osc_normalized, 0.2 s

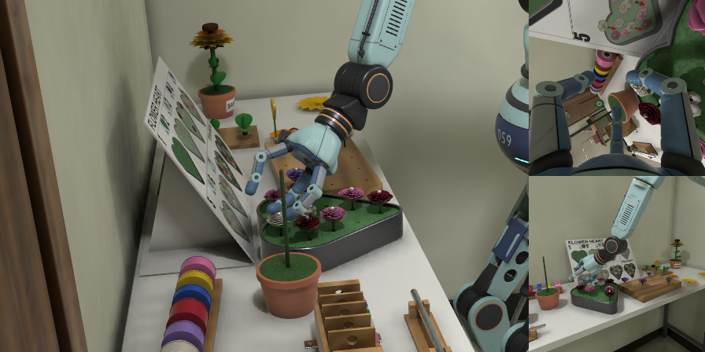R 647 203 888, 76 24 -61, -65 37 -66, 62, tips 0 -43 147, 30 5 143, -38 22 147. Base. Camera 1031 1393 1442, -28 -89 -37, -94 33 -8

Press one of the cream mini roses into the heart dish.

[-0.004, 0.004, 0.003, 0.003, -0.005, 0.001, -0.14, 0.000, 0.000, 0.000, 0.025, 0.035, -0.004, 0.000, 0.000, 0.000, 0.000, 0.000, 0.000]
